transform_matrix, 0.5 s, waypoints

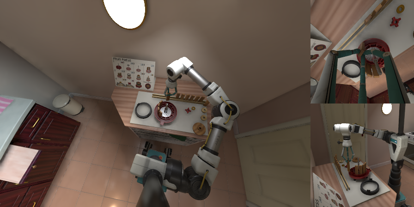R 572 32 201, 3 1 -100, -91 -41 -3, 6, tips 0 -14 199, 5 6 197, -5 6 197. Base. Camera 104 12 946, 43 13 -90, 28 -96 0
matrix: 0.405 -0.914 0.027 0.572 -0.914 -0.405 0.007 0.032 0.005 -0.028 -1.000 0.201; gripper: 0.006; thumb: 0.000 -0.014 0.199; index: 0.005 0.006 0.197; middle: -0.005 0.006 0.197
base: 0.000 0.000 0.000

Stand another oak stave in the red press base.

matrix: 0.464 -0.885 0.022 0.531 -0.886 -0.464 0.012 0.054 0.000 -0.025 -1.000 0.197; gripper: 0.000; thumb: 0.000 0.003 0.193; index: -0.003 -0.007 0.191; middle: 0.003 -0.007 0.192
